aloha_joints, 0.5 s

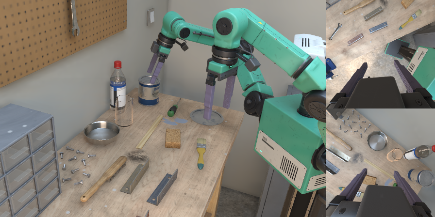R joints 20 124 1 97 115 -91 18, 387 -492 283, 28 -15 -95, -24 -97 9, 80. L joints 152 -1 -107 51 151 -115 -8, 391 -5 383, -1 0 -100, -91 -42 1, 80. Torso joints 711. Camera 856 663 799, -37 -80 -47, -92 39 6
[2.650, -0.022, -1.874, 0.894, 2.633, -2.014, -0.137, 1.00, 0.349, 2.161, 0.011, 1.689, 2.011, -1.589, 0.308, 1.00, 0.711]

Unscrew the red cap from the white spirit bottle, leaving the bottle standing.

[2.651, -0.027, -1.883, 0.888, 2.639, -2.015, -1.092, 1.00, 0.731, 2.164, -0.544, 1.898, 1.697, -1.180, 0.482, 1.00, 0.711]
